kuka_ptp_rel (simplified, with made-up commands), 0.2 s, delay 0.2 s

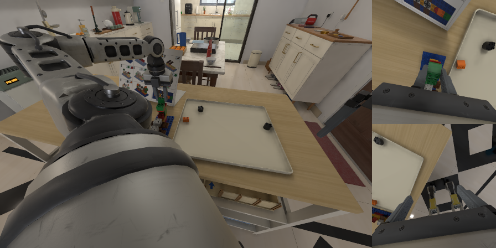R joints 111 9 -88 86 -69 96 -102, 402 27 263, 0 0 -100, 0 -100 0, 110. L joints 74 117 -79 107 96 -84 42, 216 567 126, 1 0 -100, 80 -60 1, 31. Torso joints 370. Base. Head 62 44. Camera 79 72 446, 34 63 -70, 88 -47 0

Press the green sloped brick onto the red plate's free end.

L: PTP_REL {A1 -0.14, A2 -0.11, A3 -0.51, A4 -0.13, A5 -0.12, A6 0.60, A7 -0.08}
L: GRIP(0.0)
